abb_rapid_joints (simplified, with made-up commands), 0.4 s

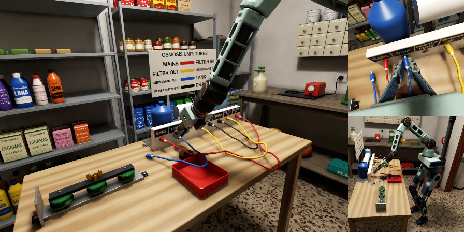R joints 16 50 21 112 39 -32 143, 655 -36 66, 66 -17 -73, -24 -97 0, 14. Torso joints 415. Camera 182 513 379, 64 -70 -30, -75 -66 -4
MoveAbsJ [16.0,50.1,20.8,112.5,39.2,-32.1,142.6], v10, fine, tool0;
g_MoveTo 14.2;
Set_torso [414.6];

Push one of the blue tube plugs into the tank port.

MoveAbsJ [16.0,50.8,20.8,111.2,38.6,-32.5,142.6], v20, fine, tool0;
g_MoveTo 0.0;
